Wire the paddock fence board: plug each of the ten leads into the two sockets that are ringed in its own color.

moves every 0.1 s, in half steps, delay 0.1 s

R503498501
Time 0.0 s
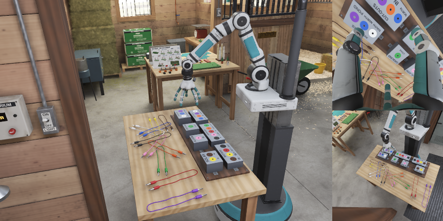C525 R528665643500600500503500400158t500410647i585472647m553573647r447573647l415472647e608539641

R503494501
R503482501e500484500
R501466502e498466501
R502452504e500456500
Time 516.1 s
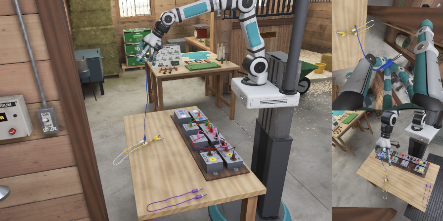C525 R462577584440580493428450548010t500486645i600468640m508510645r492510645l400468640e600512600

hold
hold
hold
hold
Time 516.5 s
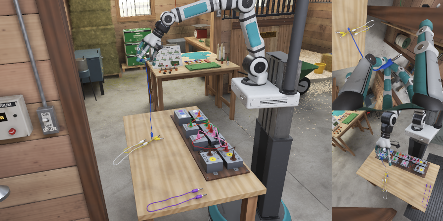C525 R462577584440580493428450548010t500486645i600468640m508510645r492510645l400468640e600512600

hold
hold
hold
hold
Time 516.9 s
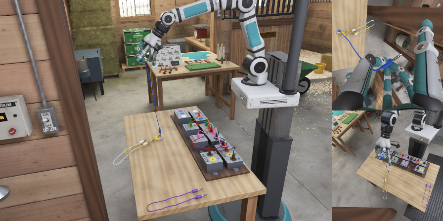C525 R462577584440580493428450548010t500486645i600468640m508510645r492510645l400468640e600512600

hold
hold
hold
hold
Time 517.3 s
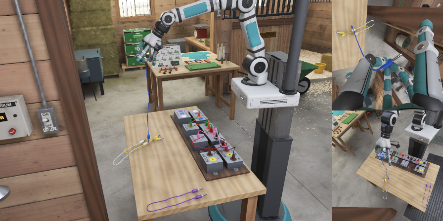C525 R462577584440580493428450548010t500486645i600468640m508510645r492510645l400468640e600512600

hold
hold
hold
hold
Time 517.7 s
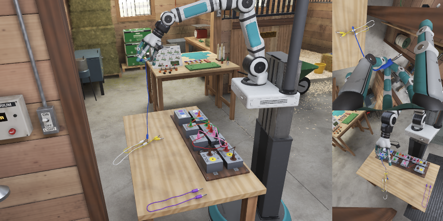C525 R462577584440580493428450548010t500486645i600468640m508510645r492510645l400468640e600512600

hold
Rr502474484
hold
hold
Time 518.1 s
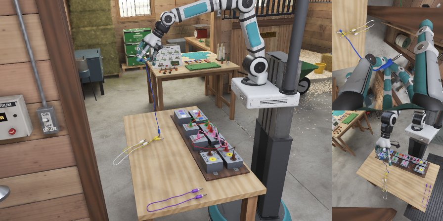C525 R462577584440580493428450548010t500486645i600468640m508510645r492510645l400468640e600512600

hold
hold
hold
hold
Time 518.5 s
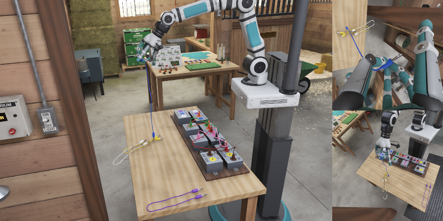C525 R462577584440580493428450548010t500486645i600468640m508510645r492510645l400468640e600512600

hold
hold
hold
hold
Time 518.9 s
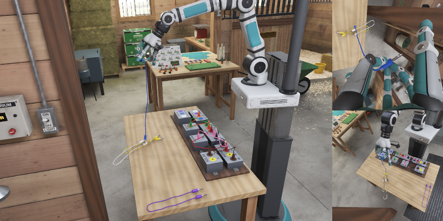C525 R462577584440580493428450548010t500486645i600468640m508510645r492510645l400468640e600512600

hold
hold
hold
hold
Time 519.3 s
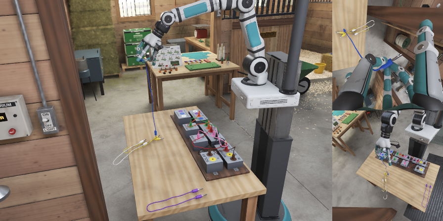C525 R462577584440580493428450548010t500486645i600468640m508510645r492510645l400468640e600512600

hold
hold
hold
hold
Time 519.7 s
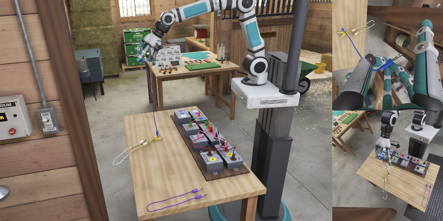C525 R462577584440580493428450548010t500486645i600468640m508510645r492510645l400468640e600512600

hold
hold
hold
hold
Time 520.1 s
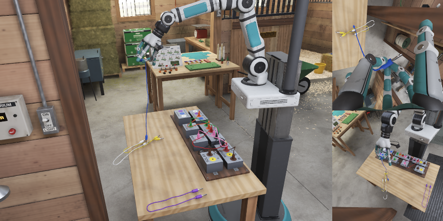C525 R462577584440580493428450548010t500486645i600468640m508510645r492510645l400468640e600512600

hold
hold
hold
hold
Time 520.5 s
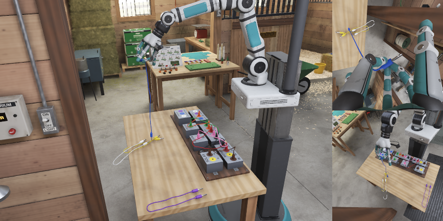C525 R462577584440580493428450548010t500486645i600468640m508510645r492510645l400468640e600512600

hold
hold
hold
hold
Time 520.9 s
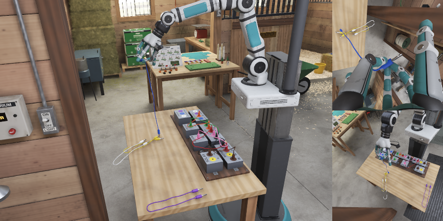C525 R462577584440580493428450548010t500486645i600468640m508510645r492510645l400468640e600512600

hold
hold
hold
hold
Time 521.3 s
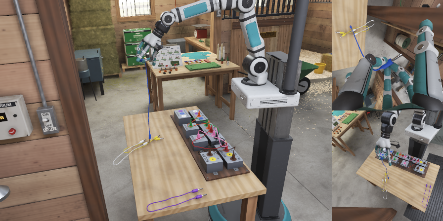C525 R462577584440580493428450548010t500486645i600468640m508510645r492510645l400468640e600512600

hold
hold
Rt499533472m498475485
hold
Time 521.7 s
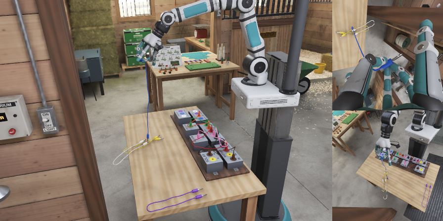C525 R462577584440580493428450548010t500486645i600468640m508510645r492510645l400468640e600512600

hold
hold
hold
hold
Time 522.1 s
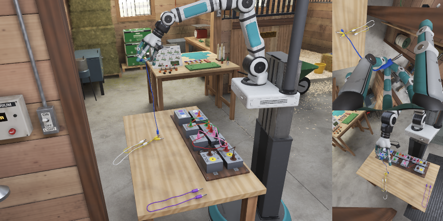C525 R462577584440580493428450548010t500486645i600468640m508510645r492510645l400468640e600512600

hold
hold
hold
hold
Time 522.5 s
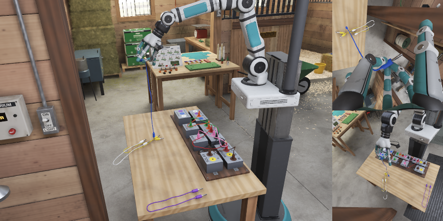C525 R462577584440580493428450548010t500486645i600468640m508510645r492510645l400468640e600512600

hold
hold
hold
hold
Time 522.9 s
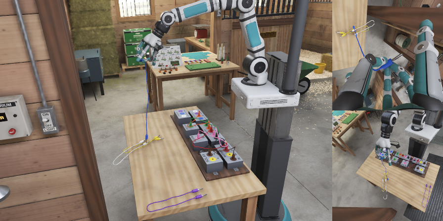C525 R462577584440580493428450548010t500486645i600468640m508510645r492510645l400468640e600512600

hold
hold
hold
hold
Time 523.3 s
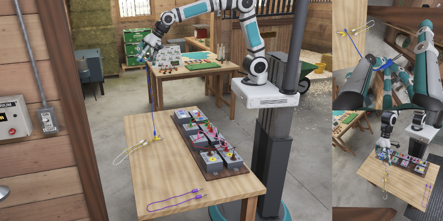C525 R462577584440580493428450548010t500486645i600468640m508510645r492510645l400468640e600512600

hold
hold
hold
hold
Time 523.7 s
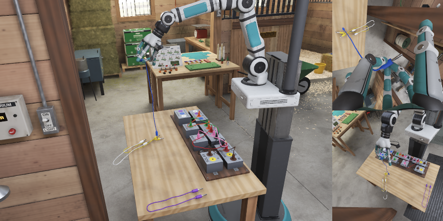C525 R462577584440580493428450548010t500486645i600468640m508510645r492510645l400468640e600512600

hold
hold
hold
hold
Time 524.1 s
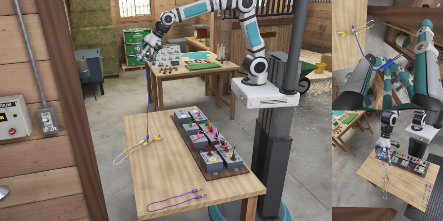C525 R462577584440580493428450548010t500486645i600468640m508510645r492510645l400468640e600512600

hold
hold
hold
hold
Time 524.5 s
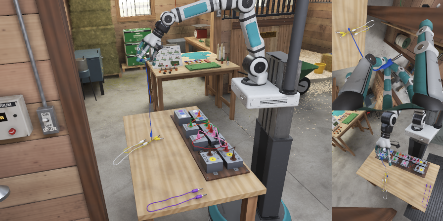C525 R462577584440580493428450548010t500486645i600468640m508510645r492510645l400468640e600512600

hold
hold
hold
hold
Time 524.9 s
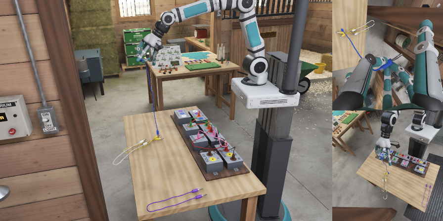C525 R462577584440580493428450548010t500486645i600468640m508510645r492510645l400468640e600512600

hold
hold
hold
hold
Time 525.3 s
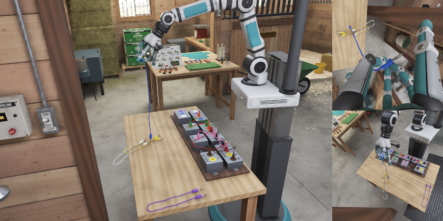C525 R462577584440580493428450548010t500486645i600468640m508510645r492510645l400468640e600512600

hold
hold
hold
hold
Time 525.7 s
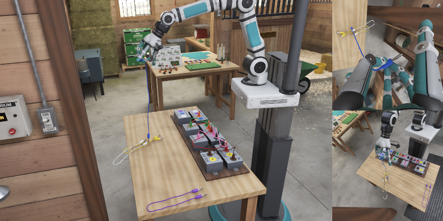C525 R462577584440580493428450548010t500486645i600468640m508510645r492510645l400468640e600512600

hold
hold
hold
hold
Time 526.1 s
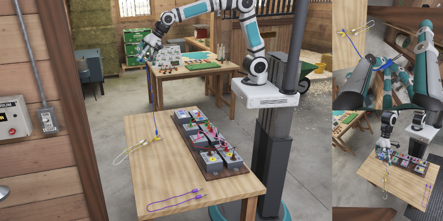C525 R462577584440580493428450548010t500486645i600468640m508510645r492510645l400468640e600512600

hold
hold
hold
hold
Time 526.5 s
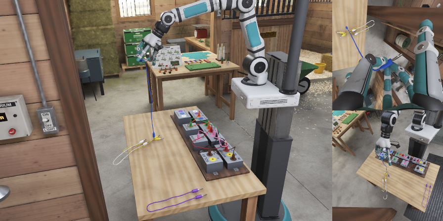C525 R462577584440580493428450548010t500486645i600468640m508510645r492510645l400468640e600512600

hold
hold
hold
hold
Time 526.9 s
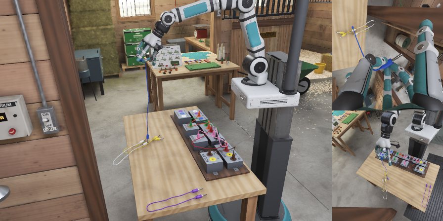C525 R462577584440580493428450548010t500486645i600468640m508510645r492510645l400468640e600512600

hold
hold
hold
hold
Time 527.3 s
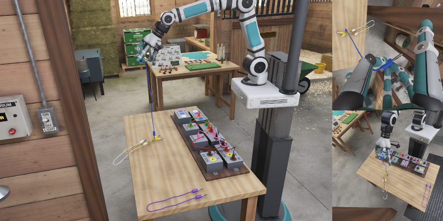C525 R462577584440580493428450548010t500486645i600468640m508510645r492510645l400468640e600512600

hold
hold
hold
hold
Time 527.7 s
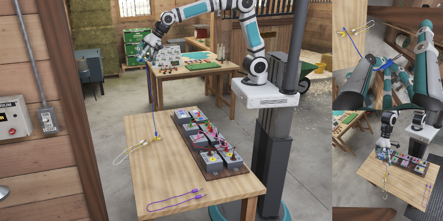C525 R462577584440580493428450548010t500486645i600468640m508510645r492510645l400468640e600512600

hold
hold
hold
hold
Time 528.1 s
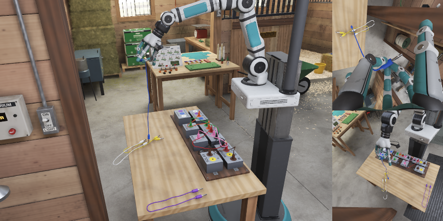C525 R462577584440580493428450548010t500486645i600468640m508510645r492510645l400468640e600512600

hold
hold
hold
hold
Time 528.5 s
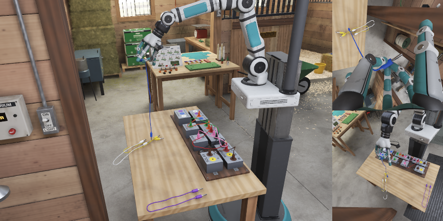C525 R462577584440580493428450548010t500486645i600468640m508510645r492510645l400468640e600512600

hold
R498498545503506501500
R492500586504510500500
R488500608504512500500
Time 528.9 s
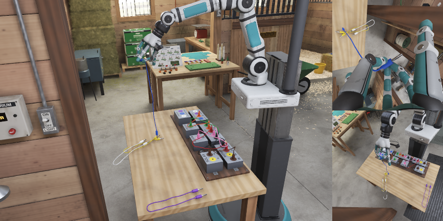C525 R461577590440580496429449549010t500486645i600468640m508510645r492510645l400468640e599513602

R488500608504512500500
R488502608504512500500
R489504605504512500500
R489506605506512499500
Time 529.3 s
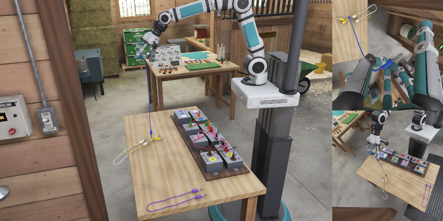C525 R458578613440580503433448554010t500486645i600468640m508510645r492510645l400468640e596514606

R489508605507512501500
R489512605506510499500
R489514605506510499500
R489520605506510499500
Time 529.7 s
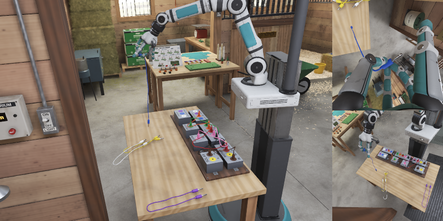C525 R455580633441580510437446556010t500486645i600468640m508510645r492510645l400468640e592515609

R489526601506510498500
R490540594505508496500
R493556579503506492500
R500574539502500488500
